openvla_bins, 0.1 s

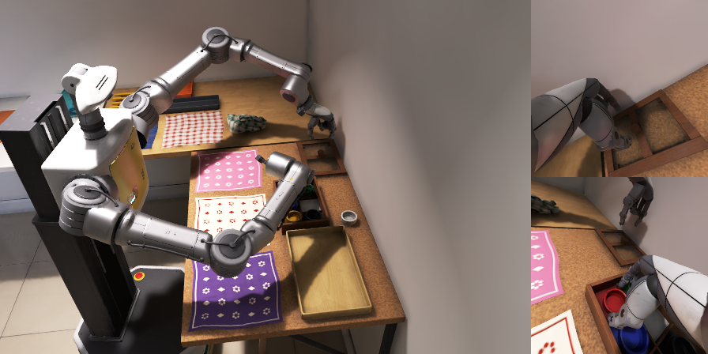R 80 40 1516, -14 65 74, 70 -47 54, 36, tips 13 14 134, 17 86 136, 7 47 78, -11 44 70. L 213 -153 1642, 3 78 62, -98 13 -12, 36, tips 13 -15 134, 16 -86 135, 7 -47 80, -11 -44 71. Base. Camera 1805, -4 -78 -63

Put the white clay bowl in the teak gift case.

128 127 127 128 128 128 88 128 128 128 128 128 128 128 128 128 128 128 128 128 128 128 128 128 128 89 128 128 128 128 128 128 128 128 128 128 128 128 128 128 128
